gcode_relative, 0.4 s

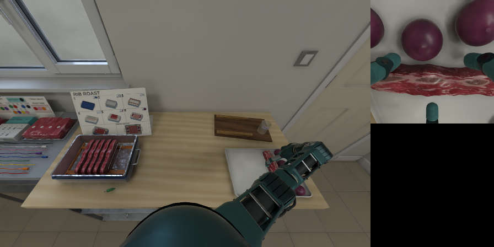R 429 -487 33, 0 14 -99, -88 47 7, 90, tips 0 -53 153, 46 27 153, -46 27 153. Base. Head 0 47. Camera 109 0 699, 68 0 -73, 0 -100 0

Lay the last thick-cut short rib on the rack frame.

G91 G1 X0.0 Y0.0 Z-7.4 A0.0 B0.0 C0.0 S90.3
